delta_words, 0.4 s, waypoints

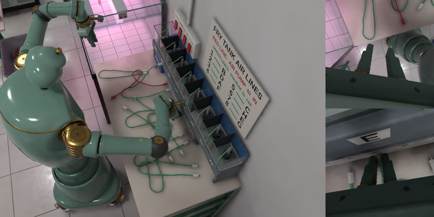R 110 1303 770, 47 86 19, 33 2 -94, 12. L -340 1029 1036, 18 98 -3, -14 0 -99, 26. Base. Camera 1351, 1 85 53, 100 -2 0

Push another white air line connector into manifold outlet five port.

R left 1 tipaway 0 open 15 L right 0 B500500500
